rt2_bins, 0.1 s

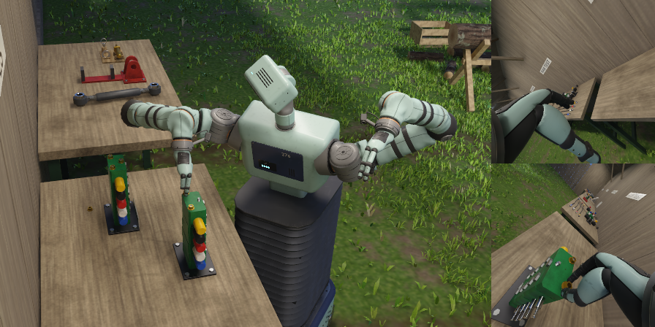R 515 -130 237, 1 -1 -100, 85 52 0, 5, tips 12 28 104, 13 53 106, 6 38 53. L 421 363 400, 33 0 -94, -94 0 -33, 81, tips 13 11 103, 20 -88 105, 5 -90 105. Base. Camera 1702 627 1157, -78 -37 -51, -45 89 4

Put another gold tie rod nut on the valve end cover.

0 128 128 128 128 128 128 233 125 129 128 131 127 128 128 128 129 128 128 128 128 128 128 0 128 128 128 128 128 128 128 128 128 128 128 128
